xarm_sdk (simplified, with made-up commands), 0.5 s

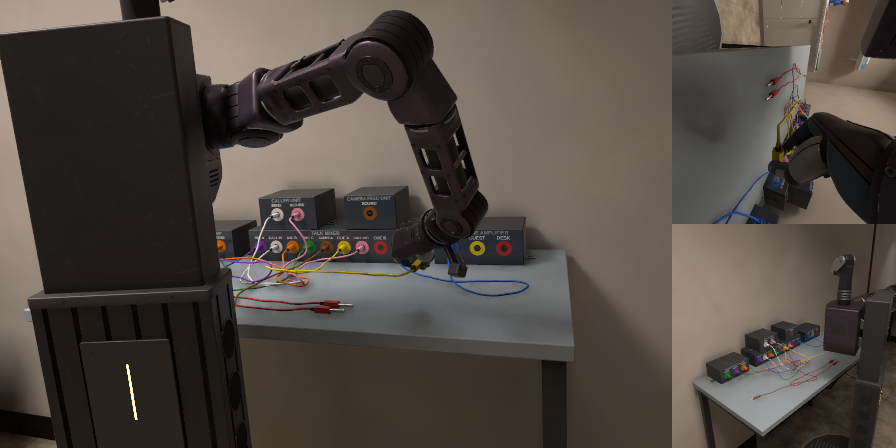R 120 -419 88, 77 -17 -62, 22 97 0, 2, tips 16 29 104, 13 50 105, 6 38 53, -8 36 47, -18 35 43. Base. Camera -863 -386 363, 98 11 -19, 9 -99 -8
arm.set_servo_cartesian([119.6, -419.4, 88.4, 179.7, 51.9, 166.8])
arm.set_gripper_position(25)
arm.move_thumb(15.7, 29.0, 103.9)
arm.move_index(13.1, 50.1, 104.8)
arm.move_middle(5.7, 37.7, 52.9)
arm.move_ring(-8.3, 36.0, 47.2)
arm.move_little(-18.1, 34.8, 42.7)
base.move(0.0, 0.0, 0.0)

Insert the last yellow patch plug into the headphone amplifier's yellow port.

arm.set_servo_cartesian([208.1, -494.2, 70.0, 179.8, 52.4, 167.8])
arm.set_gripper_position(0)
arm.move_thumb(13.1, 49.0, 95.9)
arm.move_index(17.9, 28.2, 94.1)
arm.move_ring(-8.4, 36.2, 47.2)
arm.move_little(-17.8, 34.9, 42.6)
base.move(-0.1, -0.1, 0.0)
